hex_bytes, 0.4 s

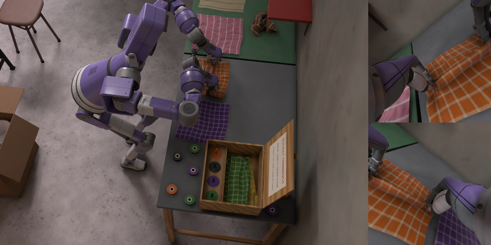R 126 1764 1210, 0 100 0, 99 0 -14, 0, tips 16 42 123, 21 56 125, 5 55 124, -13 52 122. L 153 1783 1385, 2 100 0, -99 2 14, 0, tips 15 -36 126, 20 -49 125, 5 -48 124, -13 -48 122. Base. Camera 2583, -1 87 49, 100 1 0

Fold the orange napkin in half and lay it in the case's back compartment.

8027FF73F800800800FFF8008008008008008008008008008008008008057FD6D87E27FC7FEFFF800800800800800800800800800800800800800800800
